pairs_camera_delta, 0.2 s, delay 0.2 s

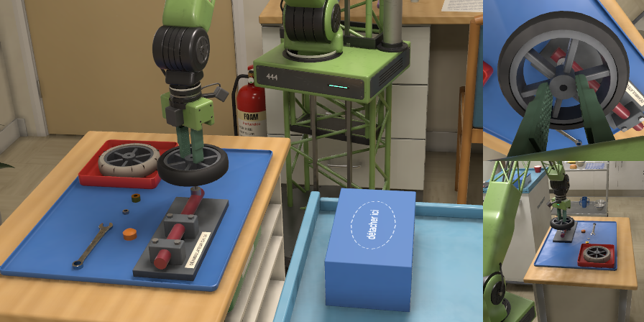R -103 -3 1676, 6 90 44, 70 28 -66, 30. Base. Camera 1600, -6 -90 -44

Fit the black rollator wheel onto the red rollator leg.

position x=+1 y=+8 z=+4 rotation rx=-0.2 ry=-1.8 rz=-0.9 grip=-30
